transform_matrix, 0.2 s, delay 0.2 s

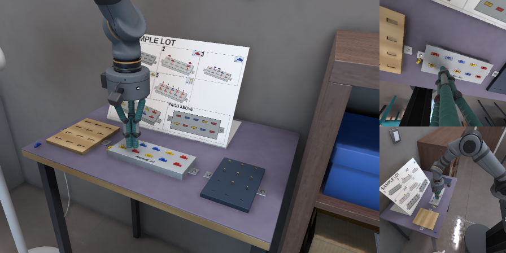R 613 -23 47, 0 0 -100, 87 -49 1, 2. Base. Camera 84 -426 441, 81 36 -46, 43 -90 4
matrix: 0.493 0.870 0.005 0.613 0.870 -0.493 -0.003 -0.023 0.000 0.006 -1.000 0.047; gripper: 0.002
base: 0.000 0.000 0.000

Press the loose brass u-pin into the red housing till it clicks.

matrix: 0.493 0.870 0.005 0.612 0.870 -0.493 -0.003 -0.023 0.000 0.006 -1.000 0.038; gripper: 0.000
